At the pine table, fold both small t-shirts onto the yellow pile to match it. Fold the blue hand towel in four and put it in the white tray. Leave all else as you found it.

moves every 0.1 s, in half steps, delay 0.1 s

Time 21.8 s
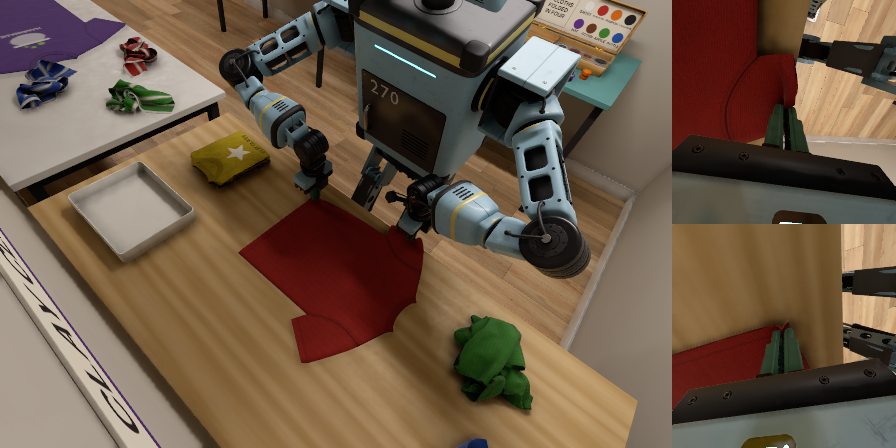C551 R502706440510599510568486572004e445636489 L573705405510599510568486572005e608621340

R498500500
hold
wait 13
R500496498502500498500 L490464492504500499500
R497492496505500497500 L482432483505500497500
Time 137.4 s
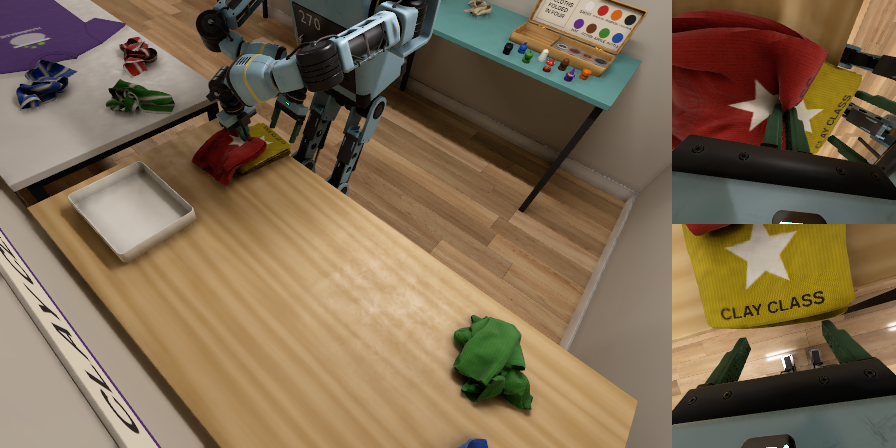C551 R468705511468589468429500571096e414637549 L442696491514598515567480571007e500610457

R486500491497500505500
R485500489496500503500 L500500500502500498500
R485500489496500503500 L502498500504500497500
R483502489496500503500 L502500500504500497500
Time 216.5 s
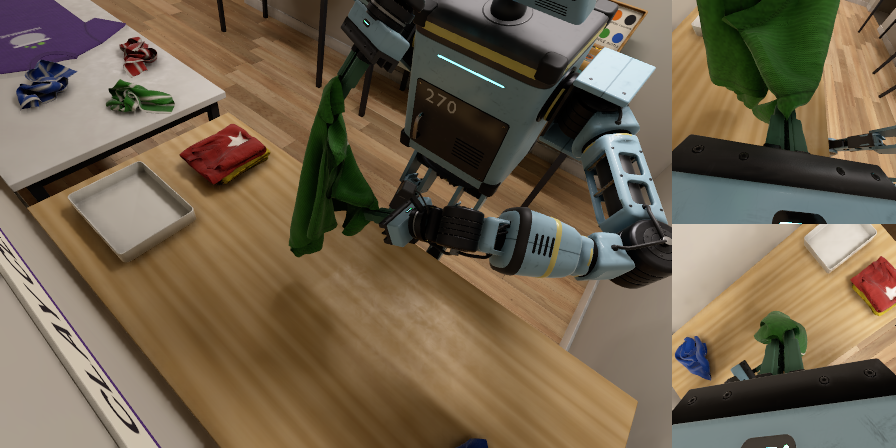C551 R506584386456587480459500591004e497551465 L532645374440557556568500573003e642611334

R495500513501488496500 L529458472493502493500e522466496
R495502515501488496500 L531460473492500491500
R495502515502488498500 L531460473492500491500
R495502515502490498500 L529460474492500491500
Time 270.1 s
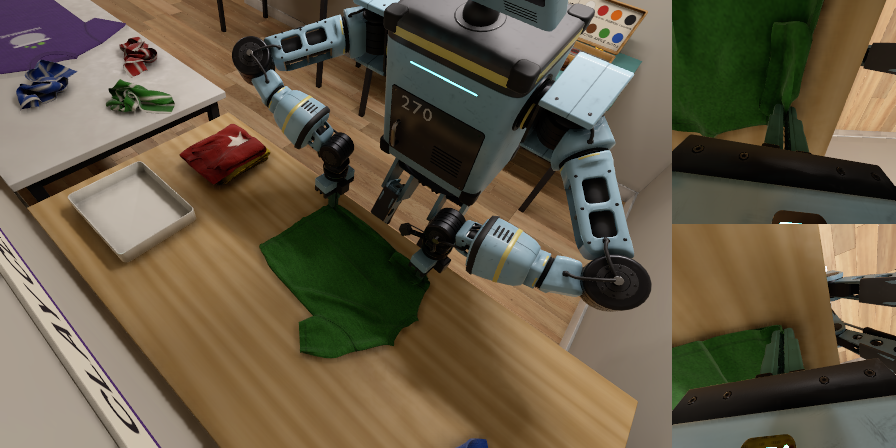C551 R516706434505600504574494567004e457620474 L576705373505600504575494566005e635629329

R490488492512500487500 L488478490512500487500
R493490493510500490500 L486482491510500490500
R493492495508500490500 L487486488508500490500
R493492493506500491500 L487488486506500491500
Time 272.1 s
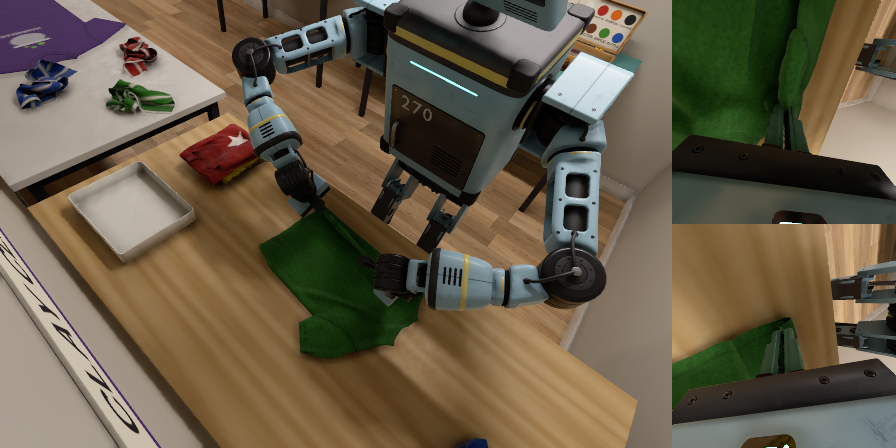C551 R506704426538586534564449558004e459620469 L561703360537586534565450558005e612630331

R497506496507500493500 L497516496507500493500
R498508498507500493500 L498516498507500493500
R500506500505500495500 L498508498505500495500
hold
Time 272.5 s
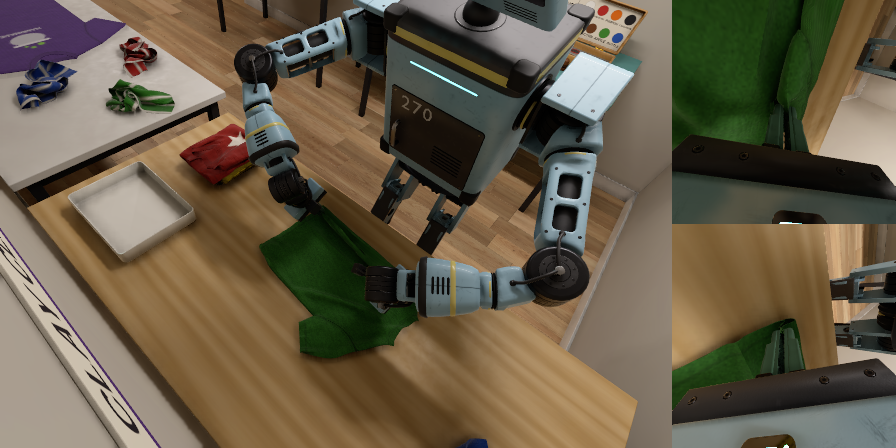C551 R506706425542582538561443555004e460623467 L560706359542582538561443555004e608632332

hold
hold
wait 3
R498498498 L495500495
R495498497 L488498490
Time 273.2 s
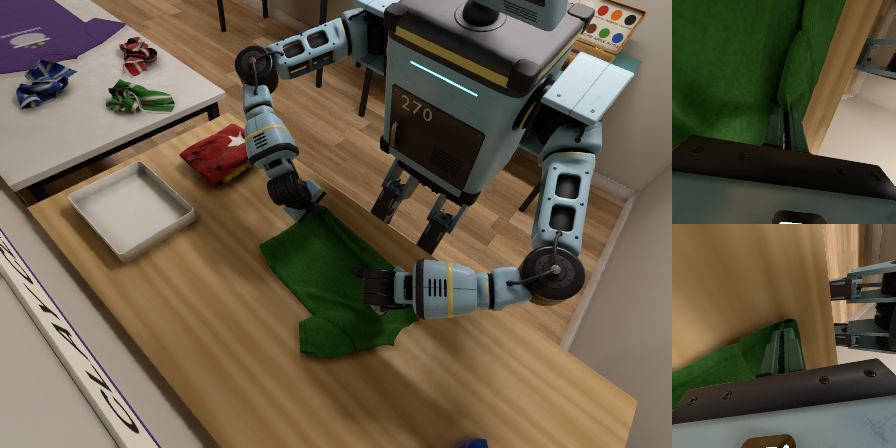C551 R506706426543582538561443555004e460623467 L560706359543582538561443555004e608632332

R493500495 L485496487
R493500495 L485496487
R495500495 L485498489
R495500495 L485502489e480494504
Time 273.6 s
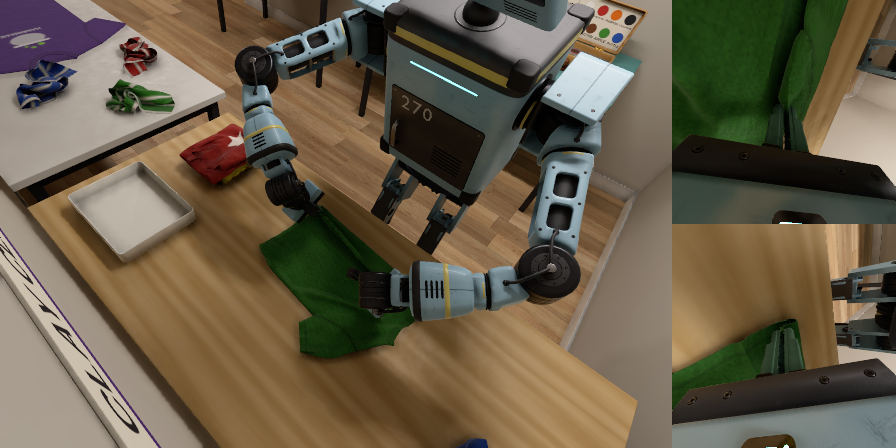C551 R505706425543582538561443555004e460622467 L557705356543582538561443555004e605632333

R495502497 L485504487
R495500497498500500524 L485504489498500500524
R498498498491500508500 L491500494491500508500
R498494498485502515522 L497494496487500515524
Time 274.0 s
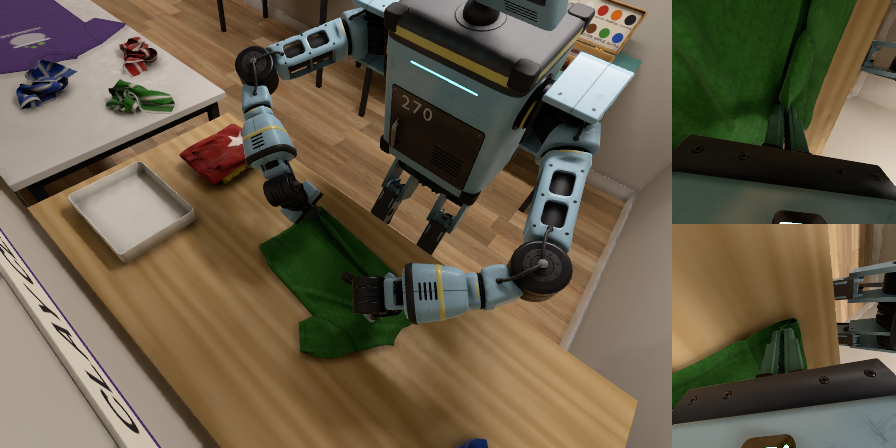C551 R504706424541584536562445556023e460622467 L554706354541584536562445556020e603631334

R500496498487500515500 L500494498487500517500
R500500498490500512500 L500498498490500512500
R497500496492500510500 L498500498492500510500
R495500497492500510500 L495500497491500508500
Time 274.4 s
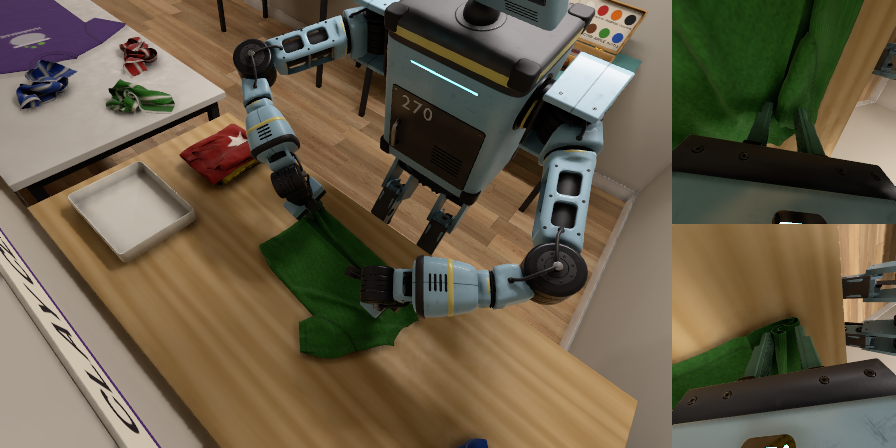C551 R504705423533590529567456560030e459619469 L554705353533590530567456560030e608629331

R490500492490500510500e496486499 L488500490490500510500
R481500486488500513503 L482500481489500515503
R475502479487500515500 L477502476487500515500
R477502478487500515500 L475500477487500515500
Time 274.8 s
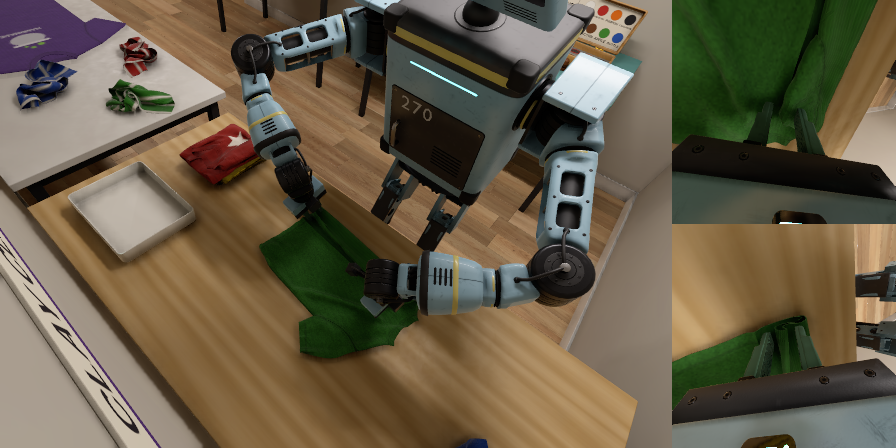C551 R501705421525594522570467563033e458616470 L551705351525594522570466563033e610628330

R475500479487500515500 L473500479487500515500
R476500480489500515500 L475500479487498515500
R487500488492500510497 L485500487492500510500
R497500496 L495500495
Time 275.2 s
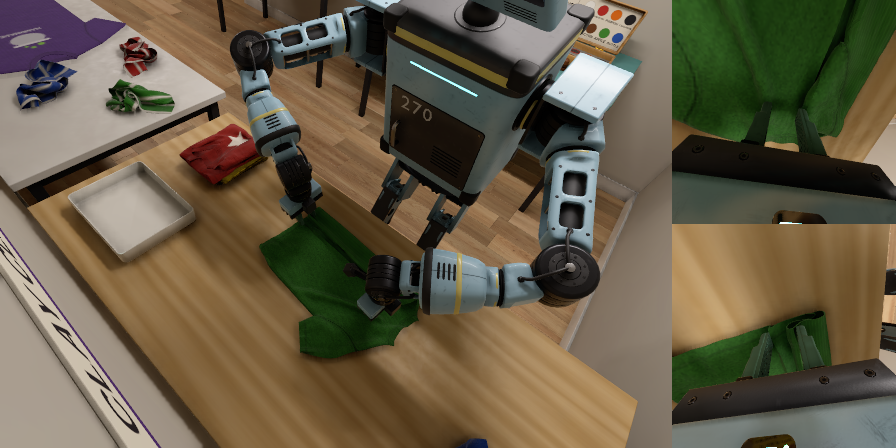C551 R496705417515598513573480566033e457615470 L546705346515598513573480566033e610627330

hold
hold
hold
hold
R487490486497500505503 L478484490496500503500e485486499
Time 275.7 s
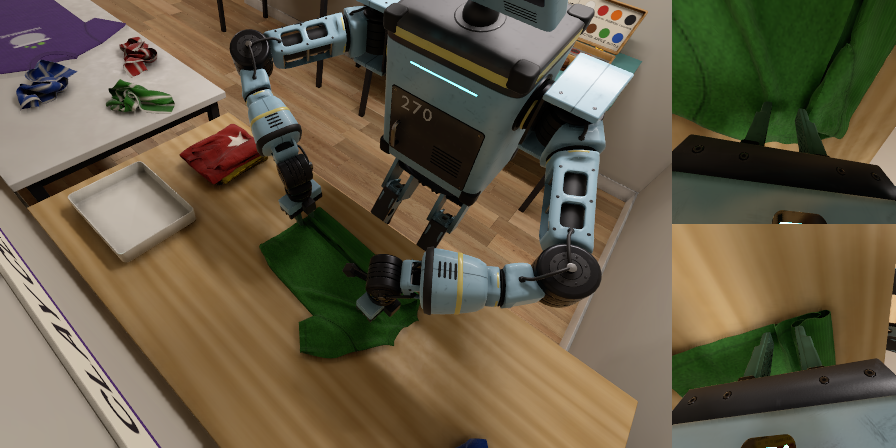C551 R496705417514598513573481566030e457614470 L545705346514598513573481565033e610627330

R472478475493500507500 L455470479493500507500e475478499
R467470468491500508500 L444462475492500510500
R467472470492500510500 L448466474492498510500
R469470470492500510500 L448464476490500510500
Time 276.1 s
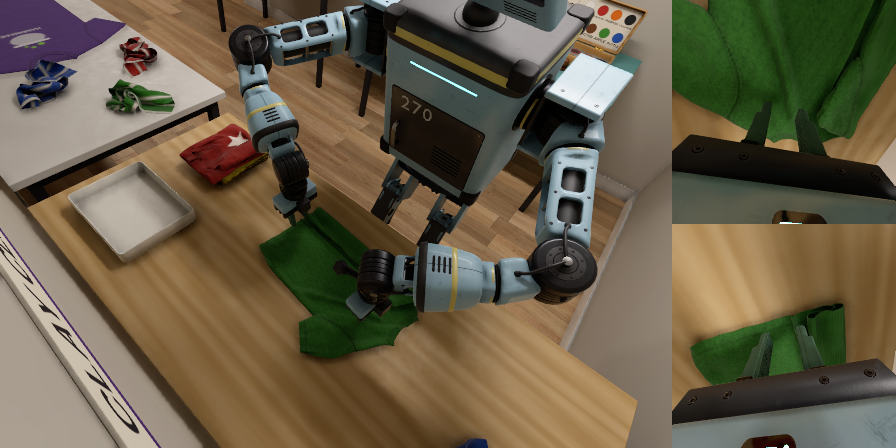C551 R489700411508599507574489567033e457611469 L535698341508599508574489566033e605623330

R469470470492500510500 L448462474490500510500
R467472470492500510500 L446464474492500510500
R467476470492500510500 L446468474492500510500
R470492471 L450490475
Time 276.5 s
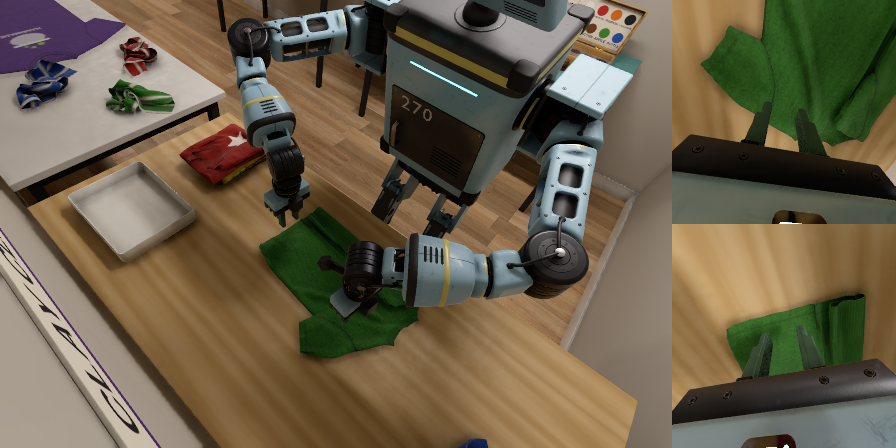C551 R482694404501600501574499567033e457607469 L523690336501600501575499567033e598620331

R470510473e505500485 L454512477
R470520473498500500500 L455526479
R470520471498500500497 L452526477
R472522473 L452526477
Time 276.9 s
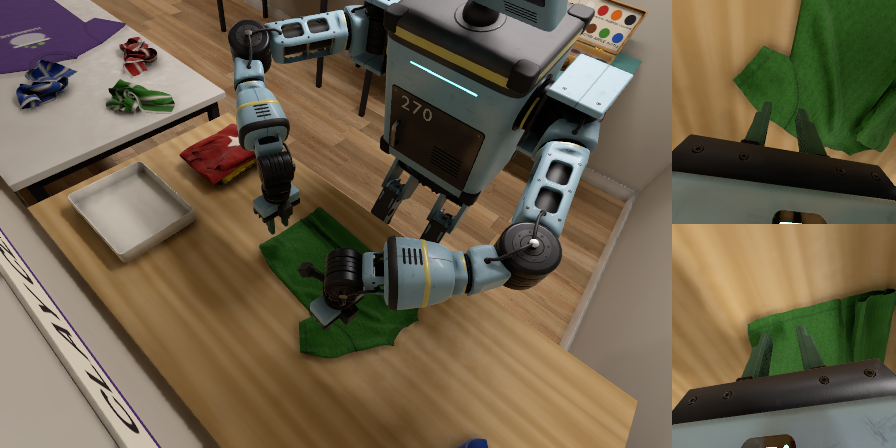C551 R476697398500600500574500567031e458609465 L514694331500600501575499567033e588622337

R472520473 L452524477
R472520471 L452524477
R472520475 L457524478
R483512485 L475516487
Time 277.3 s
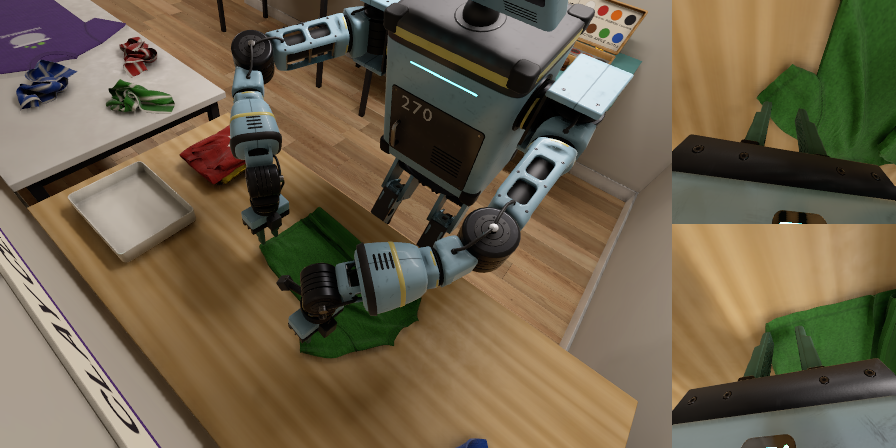C551 R470701393500600500574500567030e460612461 L504699326501600501575499566033e575624348

hold
hold
hold
R500510492502500500497 L502512498
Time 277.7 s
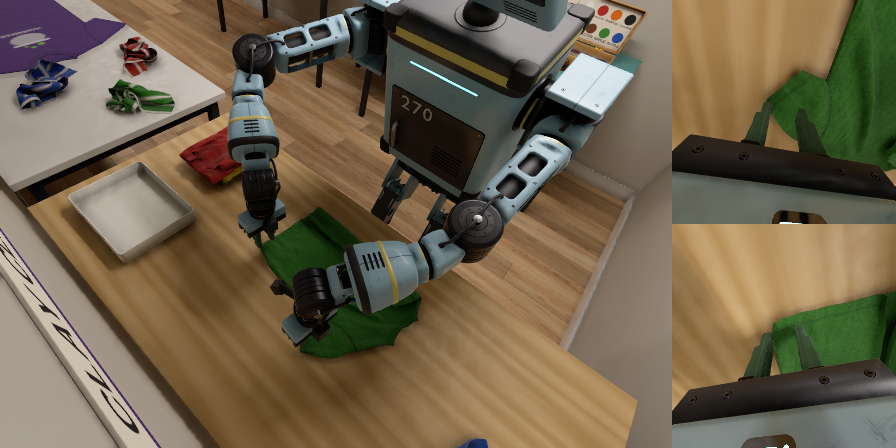C551 R469701392500600500574500567030e460613460 L503700325500600500575499566033e573625349

R499520484504500497494 L503526495
R500524482503500495500 L505532495
R498520482 L505528495
R500512490502500498500 L504516497
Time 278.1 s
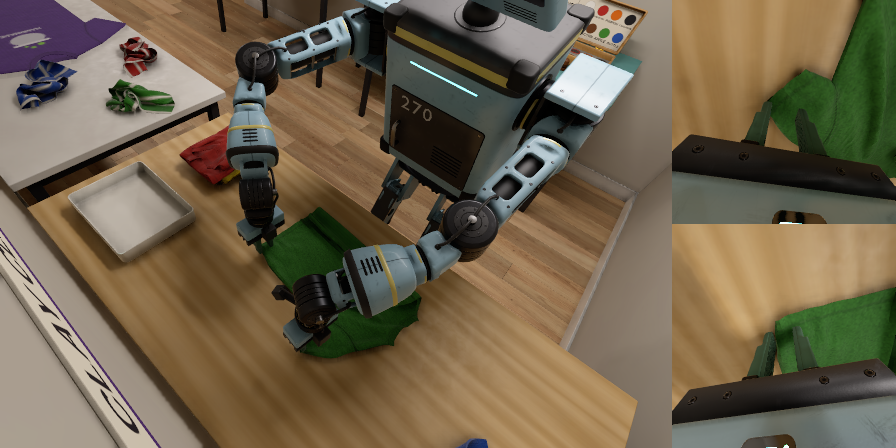C551 R469706388502600502574497567024e463616456 L504706324500600500575499566033e572627352

hold
hold
hold
R498506500 L500510500
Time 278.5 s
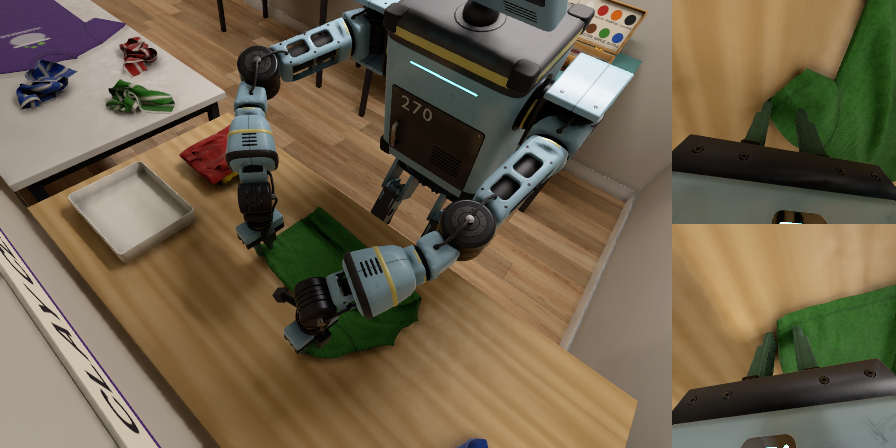C551 R469706388503600503574496567024e464617455 L504706324500600500575500566033e572628352

R498514500 L500516500
R500518500 L500520500
R500516500 L500518498
L500512500498500500497
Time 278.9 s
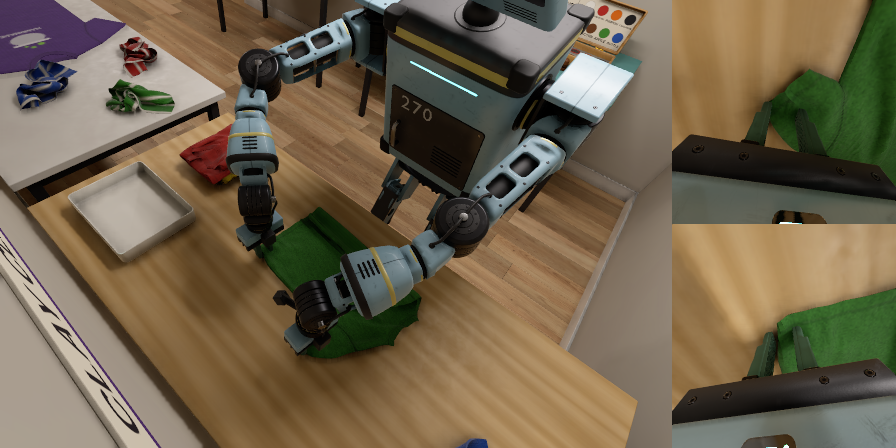C551 R469709388503600503574496567024e464619455 L504710324500600500575499566033e569629356

L500506502498500500490
hold
L502506500502500500509
hold
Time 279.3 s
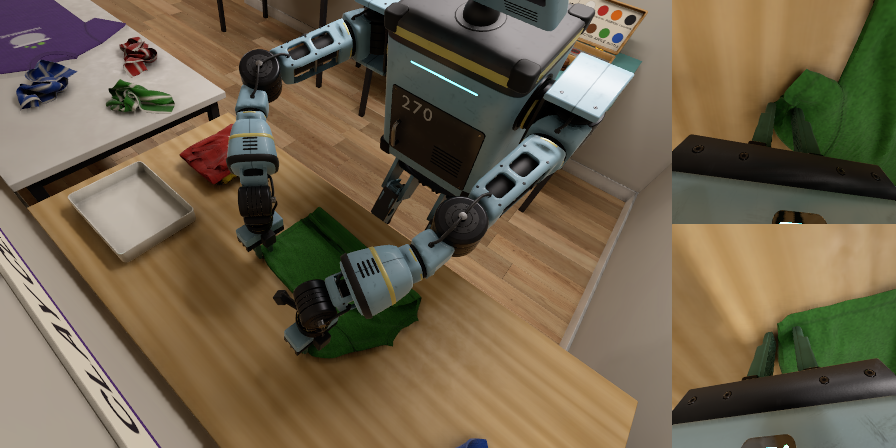C551 R469709388503600503574496567024e464619455 L504710324500600500575500566031e570629355

hold
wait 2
R502506502500500500496 L504506501500500500490
R502504502500500500492 L507506503500500500490
R502504502 L507506505502500498490
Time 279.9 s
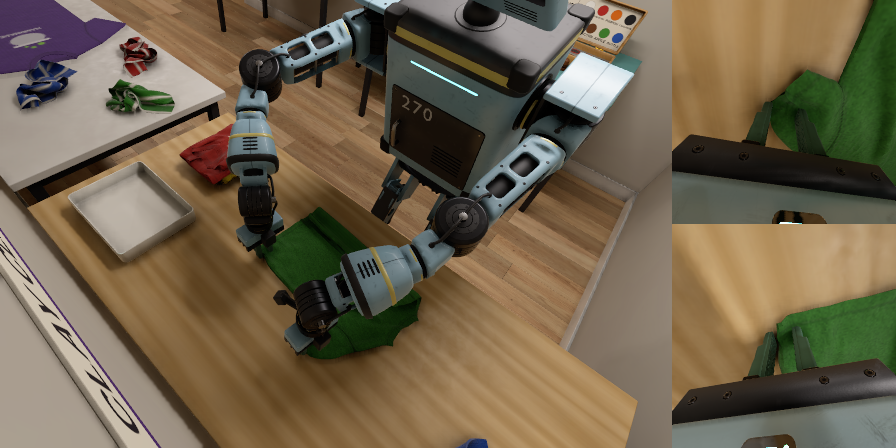C551 R469709388503600503574496567017e464619455 L504710324499600499575501566022e571630353

R502504502498500500494 L507506507502500498490
R503504504 L507506507
R503506504500500500495 L509506506500498500494
R505506505500500500495 L509506506500500500494
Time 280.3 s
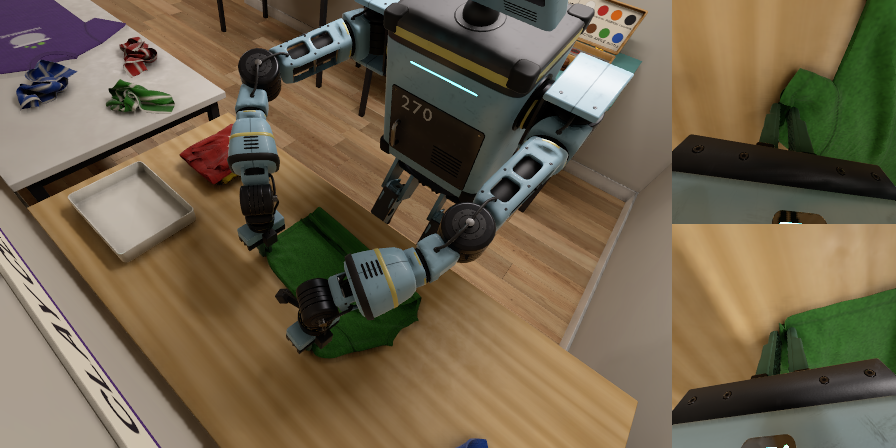C551 R470709389503600502574497567005e464618455 L505710325500600500575500566005e574630351

R507506507 L509506504e510496488
L507506505502500498495e503496495
hold
hold
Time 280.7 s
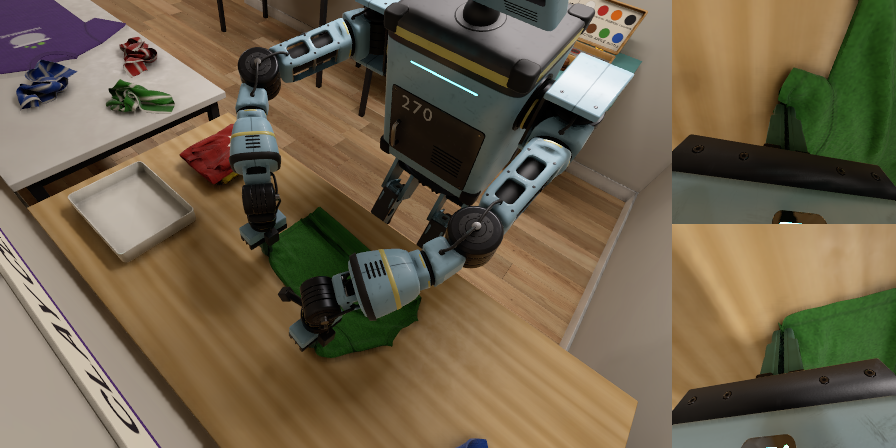C551 R471709389502600502574497567003e464618456 L506710326500600499575501566002e575629349

hold
hold
R503500504498500502500 L505496503500500500500
R503496505497500505500 L507488505498500502500
R503494504495500505500 L509480504496500503500
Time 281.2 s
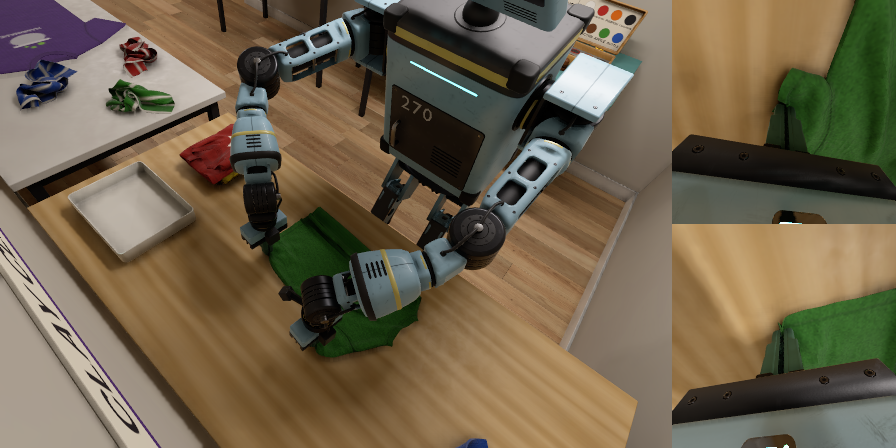C551 R471709390501600501574499567003e463617457 L507709327499600499575501566002e578629347

R502490502495500505500 L507478505496500503500
R503490504495500505500 L507478505499500504500
R501492504495500505500 L507480505499500504500
R502496502 L505488503
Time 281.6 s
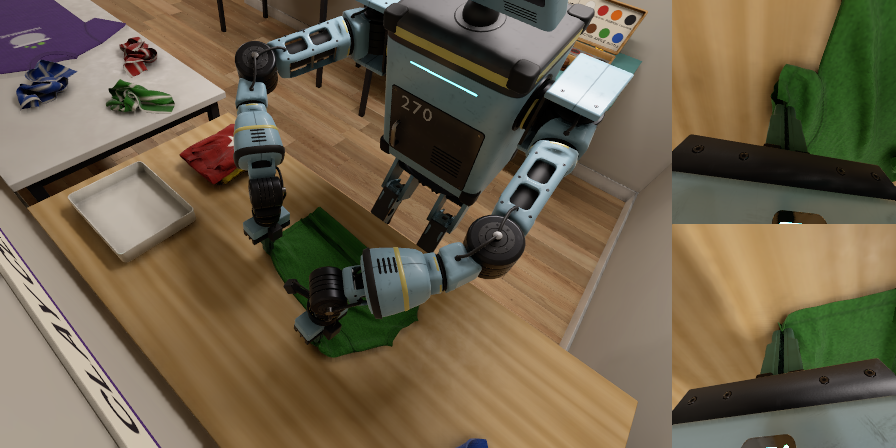C551 R471707390497600497574505567003e461615459 L508704328496600497575505566002e583626342

hold
hold
hold
hold
R500498502497500505500 L505480505496500503500
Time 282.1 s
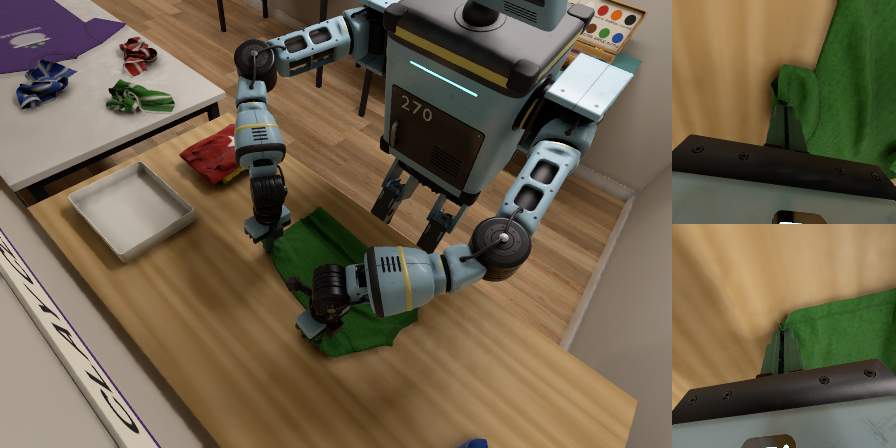C551 R471706390497600496574505567003e461615459 L508703328496600497575505566002e584626341

R503496504494500509500 L510462510493500507500
R505492505492500510500e493484507 L517458513492500510500
R507492507491500508500 L520468518493498507500
R505492505493500507500 L522474520493498506500e534480477
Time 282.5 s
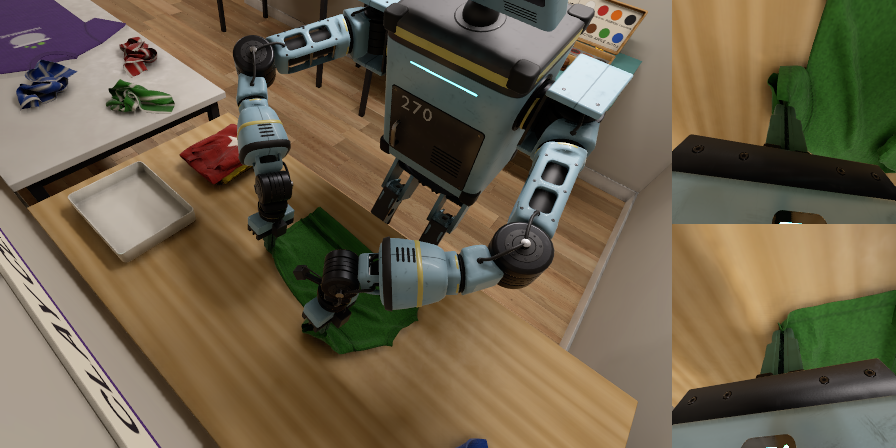C551 R472705391490599491573514566003e460613461 L511696331490599491574513566002e592622335

R506494507493500507500 L522476520493500506500e532480479
R507494507493500507500 L525480521495500507500e535486481
R509496506493500506500 L529482525495500507500
R507494507493500506500 L529484525493500507500
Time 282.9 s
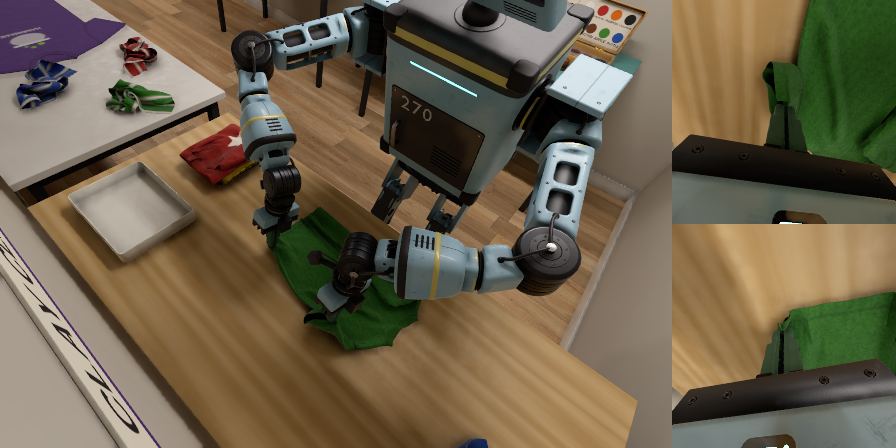C551 R474703392485598486573521566003e459611463 L517691335485598487573520565002e599619331

R508496509495500507500 L530488527493500507500
R508498509495500507500 L530492529495500505500
R508500509493500507500 L532494528495500505500
R508500509493502507500 L532498526493500507500
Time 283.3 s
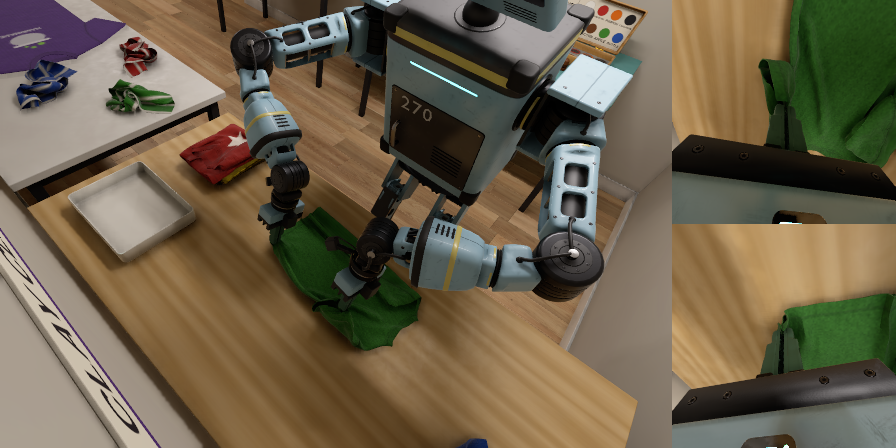C551 R476703394480596481571527565003e458611465 L523688341480596482572527564002e606618328

R510500508493502507500 L532502528493500507500
R510500508493500507500 L530506529493500507500
R508502509493500507500 L530508527493500507500
R507502507495500507500 L530512527493500506500
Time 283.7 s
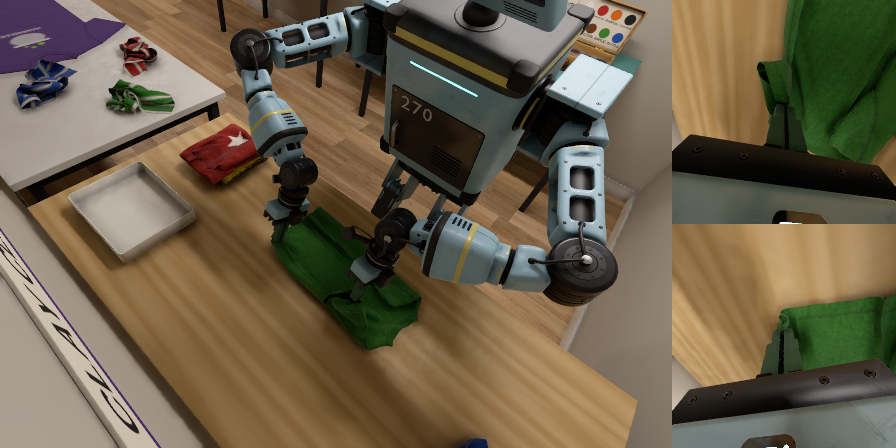C551 R477703396474594477570535562003e458612466 L530689347474594477570535563002e612620327

R507502507495500507500 L529514525493500506500
R509504506493500507500 L527516523493500507500
R507506507493500507500 L525520521495500507500e516512501
R506506507493500507500 L522522520493500507500
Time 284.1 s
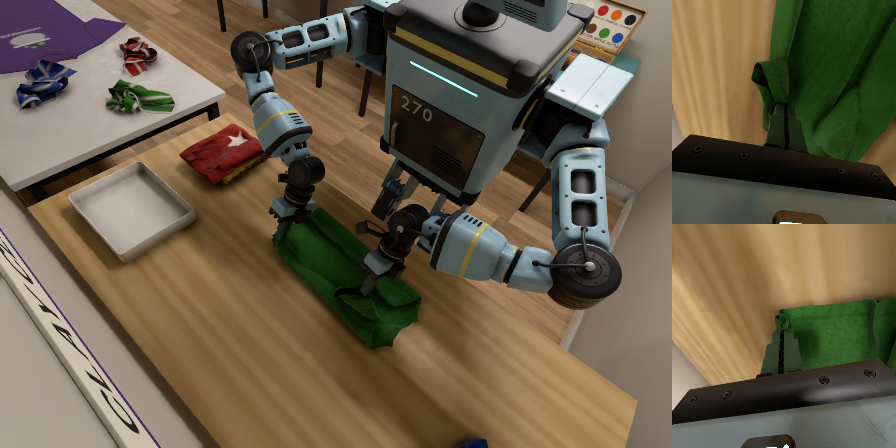C551 R479703397469591473568541561003e458614467 L536693352469591473568541561002e616623327

R505504505493500507500 L520524518493500507500
R505506505493500507500 L518526517493500507500
R505504503493500507500 L515526513493500507500
R505506503493500507500 L513528512493500507500
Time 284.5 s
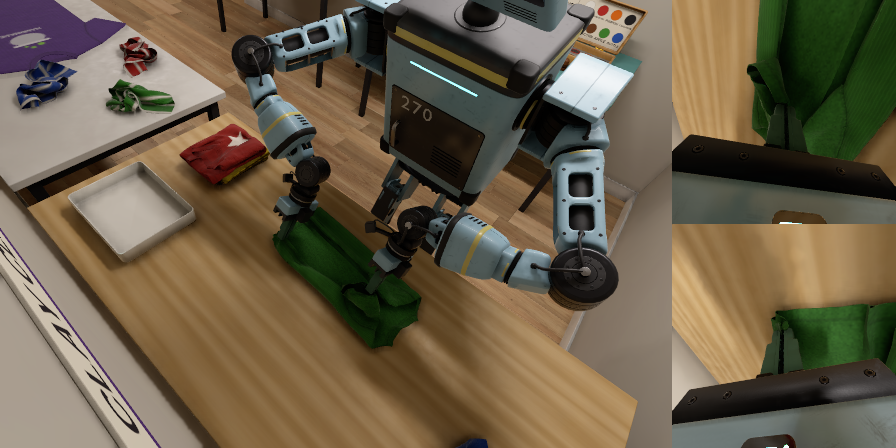C551 R480704398464588468566548559003e459617467 L540698356464588468565548559002e618628329

R502506502493500507500e504506497 L510530510493500507500
R502506502493500507500 L507530507493500507500
R502506502493500507500 L505528503493500507500
L502520502
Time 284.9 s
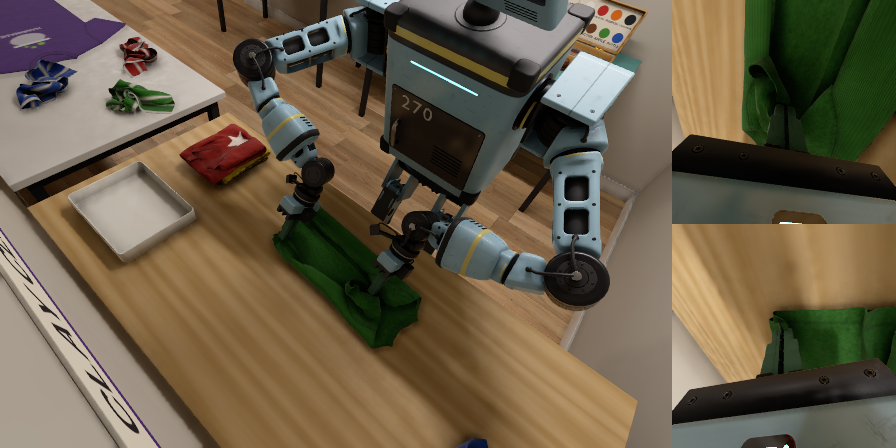C551 R481706399460584464563554556003e459619467 L541704357460584464563554556002e620633331

hold
hold
hold
hold
R503500504 L507494503
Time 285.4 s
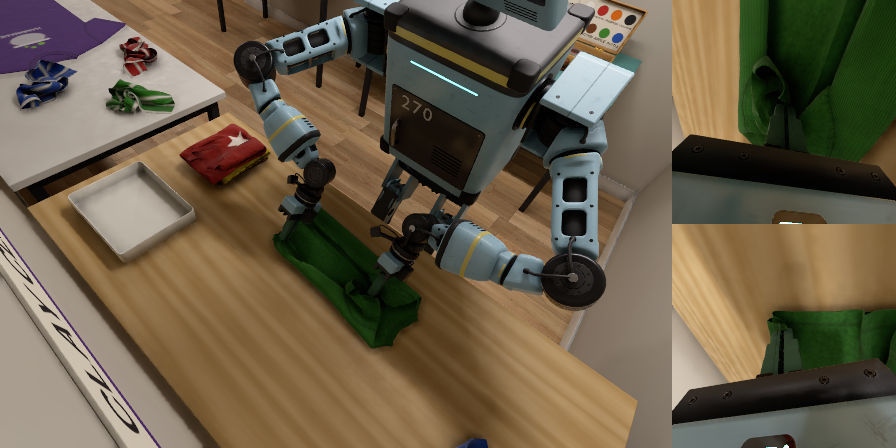C551 R481706399459584464563555556003e459619467 L541705357459584464562554556002e620634331

R506498507 L512490508
R508496509 L516488509
R507496507 L517490511
R507498507 L517490511
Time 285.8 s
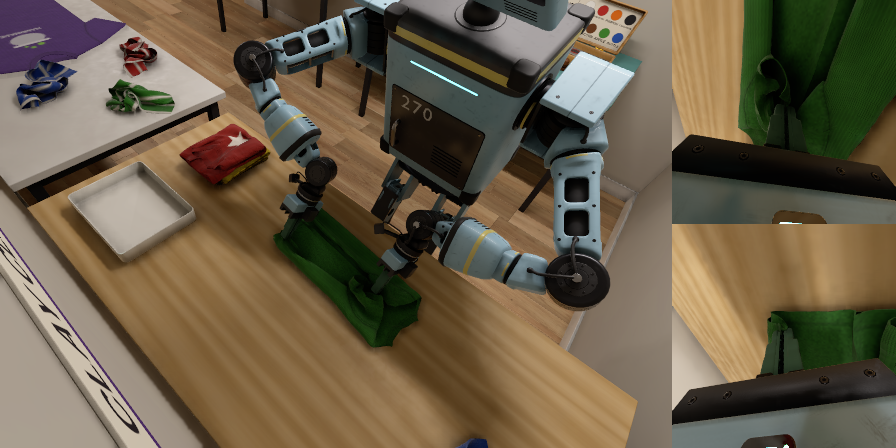C551 R482705400459584464563554556003e459619467 L544703359459584464562555556002e622633330

R508498509 L516492509
R508500509 L515496511502500498500
R510502508 L517500513
R510502510 L517502513502500498500
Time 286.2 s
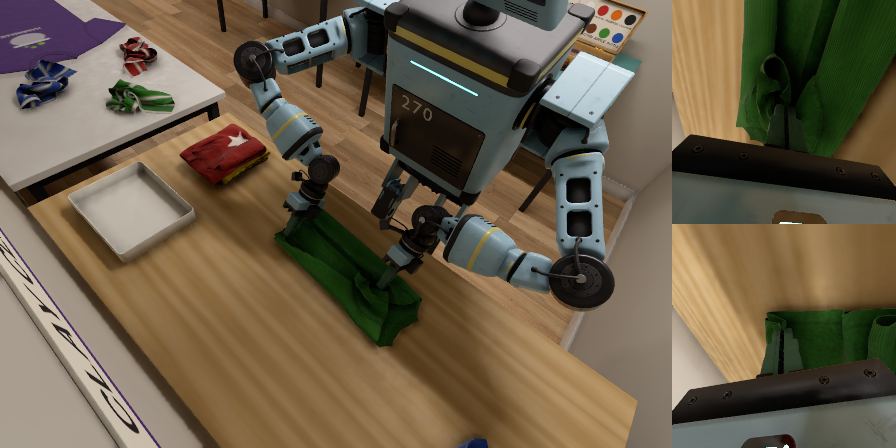C551 R484705402459584464563555556003e459620468 L548702362460585465563553556002e624633330

R510502510 L517504513503500495500e502496498
R508502509 L517504513503500495500e500496498
R508502509 L517502511504500497500
L512502508
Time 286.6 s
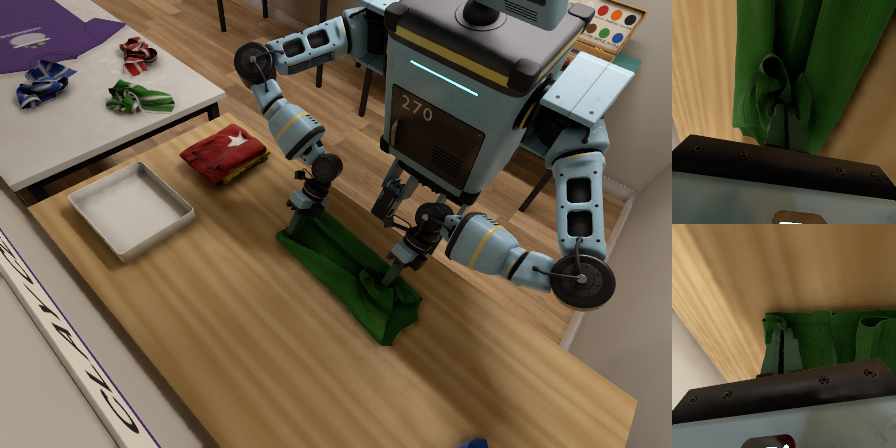C551 R486706404459584464563554556003e459621468 L551702364462586467564550558002e624633330

R502500502
hold
hold
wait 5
L493494493500500498500
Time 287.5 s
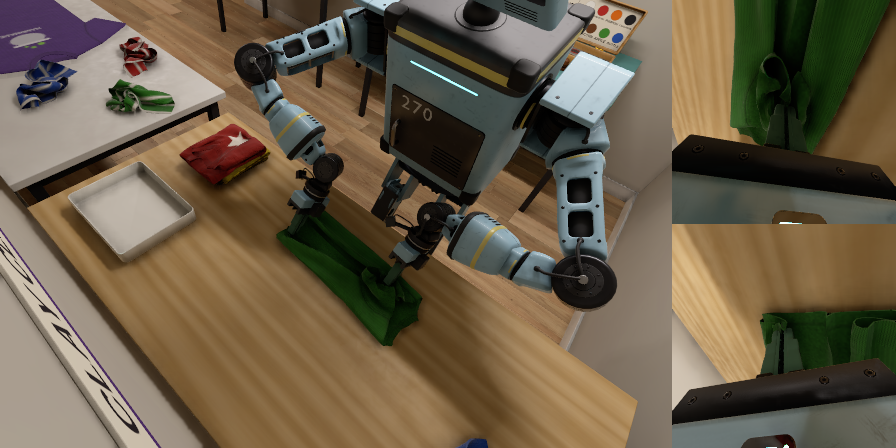C551 R486706404459584464563554556003e459621468 L552702365463587467564550558002e625633330

L485490489502500498500
L483488485
L483488487502500498500
L483486487502500498500
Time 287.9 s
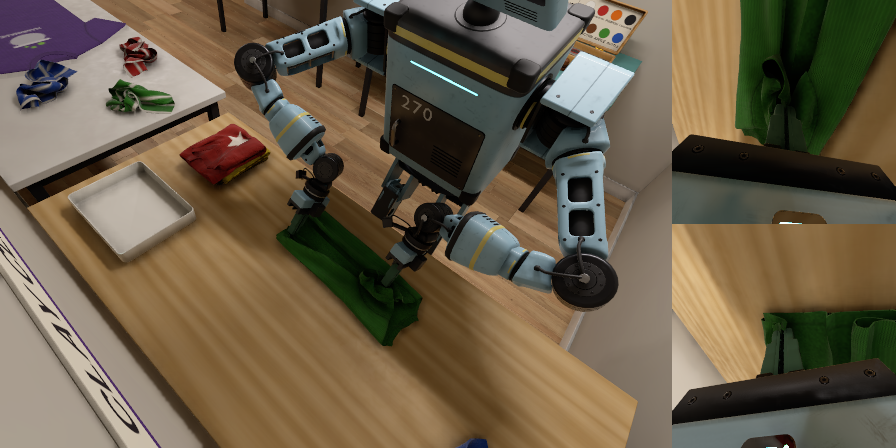C551 R486706404459584464563554556003e459621468 L549701362464587468565549558002e623631329

L485486487504500497500
L490484490504500497500
L494478493504500497500
L495476497
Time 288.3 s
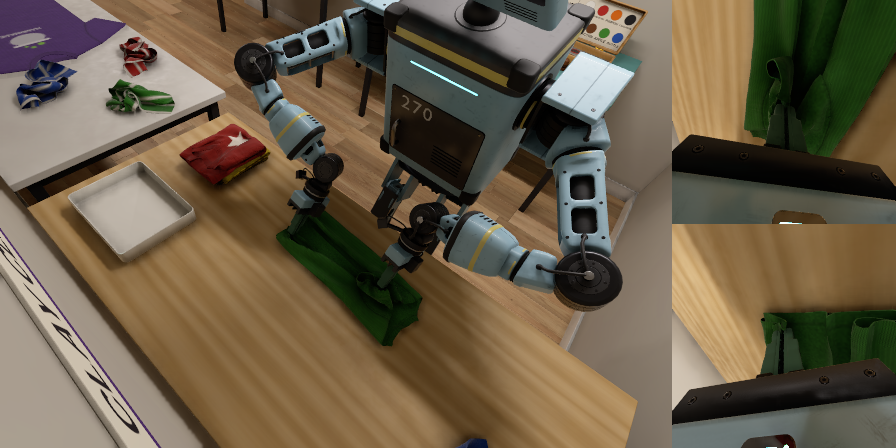C551 R486706404459584464563554556003e459621468 L546697360466589469566546559002e622628328

L498478498502500498500
L497478496503500495500
L497478496503500495500
L498486498
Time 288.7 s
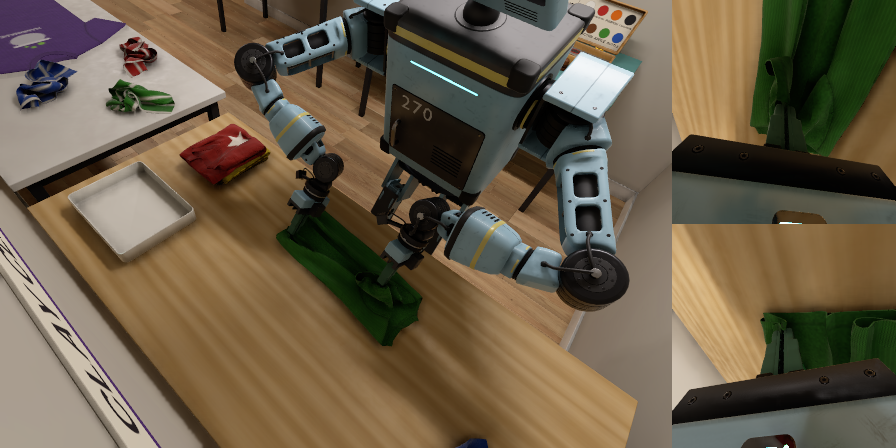C551 R486706404459584464563554556003e459621468 L546692359468590471567543560002e621625327

hold
hold
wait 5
L507506505
L513510512
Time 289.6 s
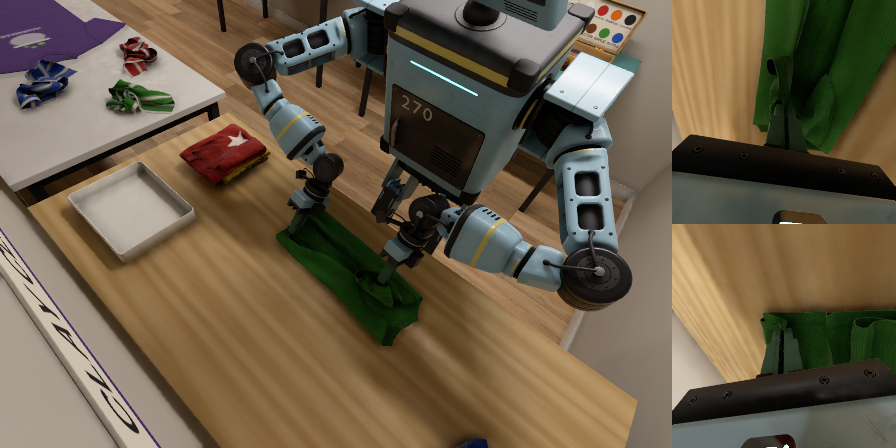C551 R486706404459584464563554556003e459621468 L546691359468591472567542560002e622625327

L517512515498500502500
L517512515e504506501
L517514515
L515512513
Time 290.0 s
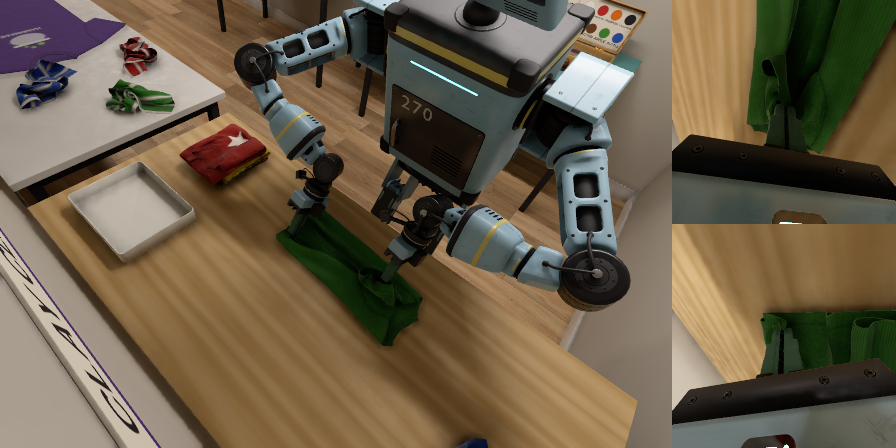C551 R486706404459584464563554556003e459621468 L549694362467590471567544560002e623627328

L515516511
L512520510
L510524510
L510524510
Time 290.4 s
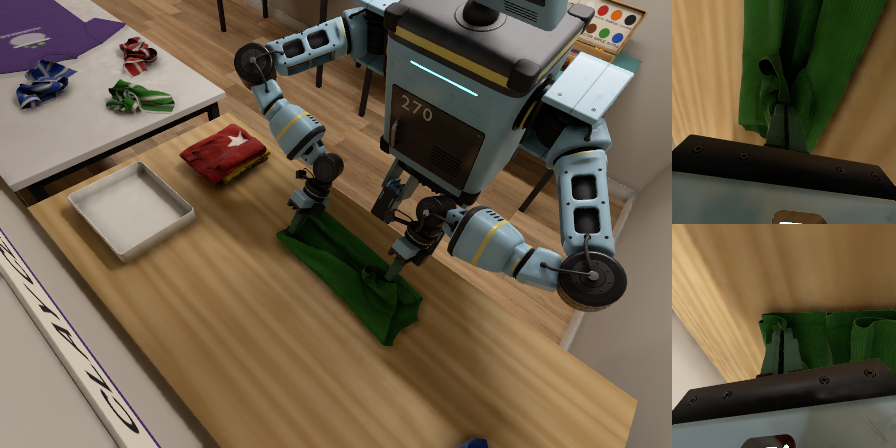C551 R486705404459584464563554556003e459621468 L552697365468590471567543560002e624630329

L507520507
L505518503
L502516502
R500500500502500498523 L500514502500500500524
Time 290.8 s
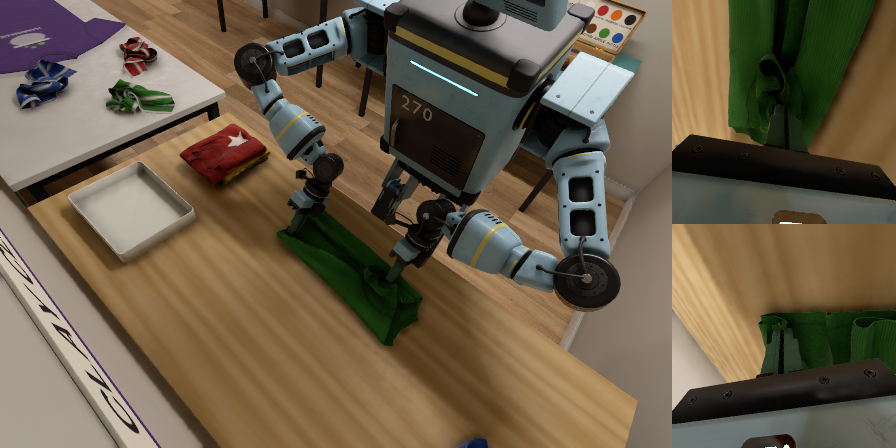C551 R486705404459584464563554556003e459621468 L553702366468590471567543560002e624632330

R500498500507500493500 L500506502505500495500
R500494502512500487524 L502498502510500490524
R502496502512500487500 L502494502510500490500
R502498502510500490500 L502496502506500491500
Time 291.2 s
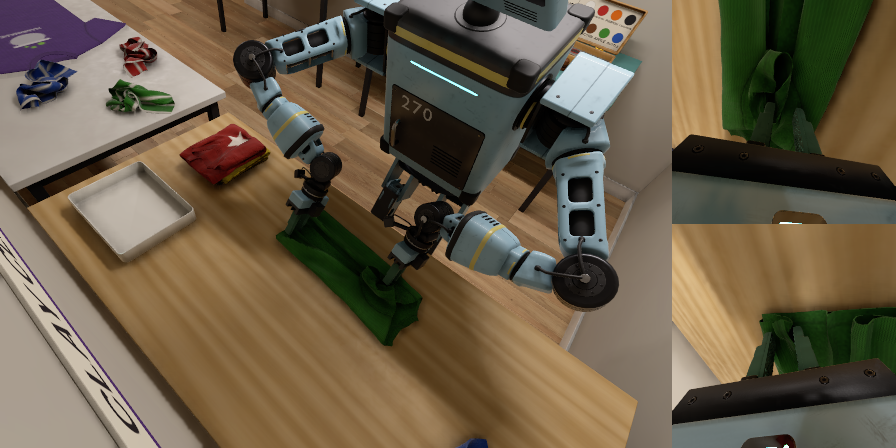C551 R486705404465588469566547559028e459618469 L554703367472593475569538562028e624631329

R502500502508498490500e497484496 L500498502507500493500
R503500504508500490500 L501498504507500493500
R510500508508500490500 L507496507507500493500
R517500515510500488503 L512494510509500492503
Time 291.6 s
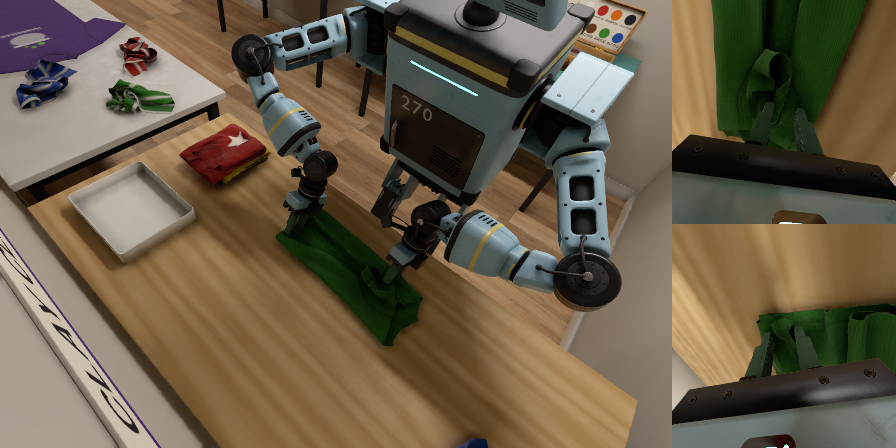C551 R487705405471592474569539562028e458616468 L554702367477595480571530564028e623630329

R520500518512500487500 L515492511508500490500
R520500518512500487500 L515492513508500490500
R520498518512500487500 L513492514508500490500
R518498517512500487500 L513494512508500490500e495490495
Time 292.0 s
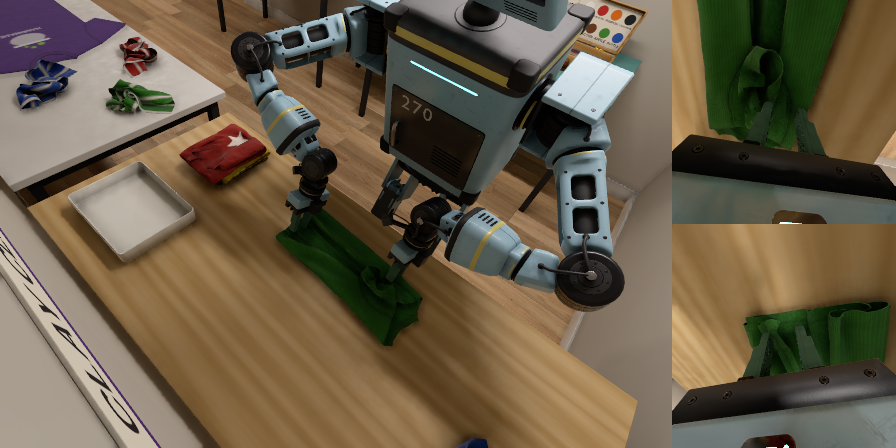C551 R491705409480596482572527564031e458615469 L557701370484598486573522565031e623629328

R512498510 L508496509e495490497
hold
hold
hold
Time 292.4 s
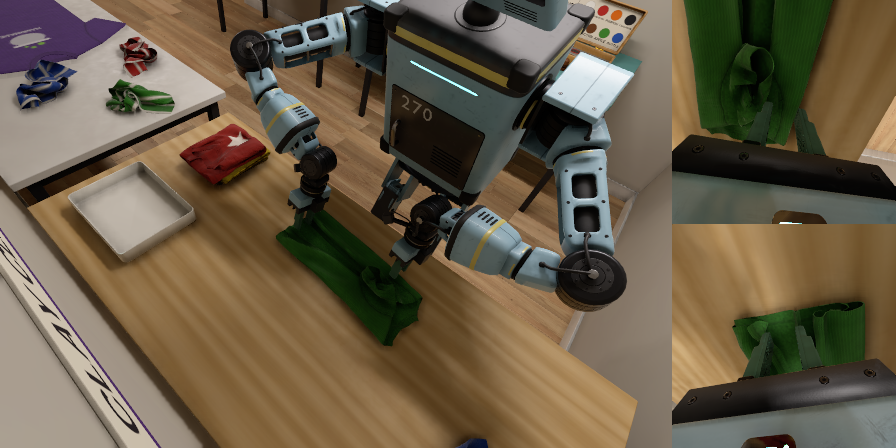C551 R493704410484598486573521565031e458614469 L559700371487598488573517566031e622627328

L500500500
R500498502502500498500 L502496500
R500482512505500493500 L510484498505500495500
R500464522510500490500 L519470494508500490500
